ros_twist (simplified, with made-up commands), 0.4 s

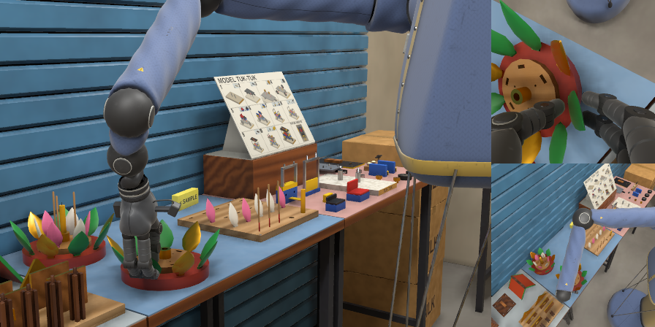R 684 121 45, -2 -36 -93, 3 93 -36, 22, tips 0 -23 176, 15 22 178, -15 21 178. Base. Camera 274 1370 503, 16 -97 -19, -99 -16 -1

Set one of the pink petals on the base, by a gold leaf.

twist: {linear: {x: 0.000, y: 0.038, z: 0.074}, angular: {x: 0.30, y: 0.00, z: 0.00}}
gripper: {position: 0.023}
thumb: {thumb_x: 0.000, thumb_y: 0.000, thumb_z: 0.000}
index: {index_x: 0.000, index_y: 0.000, index_z: 0.000}
middle: {middle_x: 0.000, middle_y: 0.000, middle_z: 0.000}
cmd_vel: {linear: {x: 0.000, y: 0.000}, angular: {z: 0.000}}
